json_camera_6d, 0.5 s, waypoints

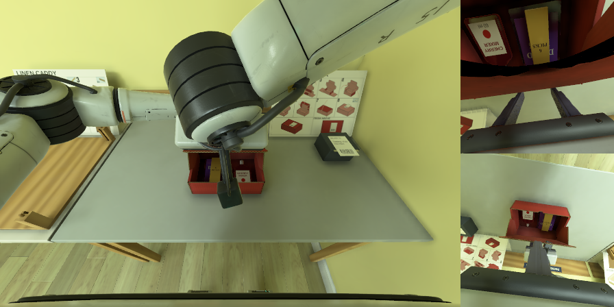R -12 -13 375, 0 12 99, -100 -1 0, 0. L -36 -38 638, 0 29 96, -100 0 0, 70. Base. Head 0 48. Camera 527, 0 -67 -74
{"right": {"position": [-0.012, -0.013, 0.375], "rotation": [-0.006, 0.992, -0.125, -1.000, -0.006, 0.002], "gripper": 0.000}, "left": {"position": [-0.036, -0.038, 0.638], "rotation": [0.004, 0.956, -0.292, -1.000, 0.004, 0.001], "gripper": 0.070}, "base": [0.000, 0.000, 0.000], "head": [-0.001, 0.838]}

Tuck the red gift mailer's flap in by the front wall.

{"right": {"position": [-0.012, 0.042, 0.406], "rotation": [-0.007, 0.988, -0.155, -1.000, -0.005, 0.009], "gripper": 0.000}, "left": {"position": [-0.037, -0.038, 0.638], "rotation": [0.004, 0.956, -0.293, -1.000, 0.004, 0.002], "gripper": 0.070}, "base": [0.000, 0.000, 0.000], "head": [-0.002, 0.837]}
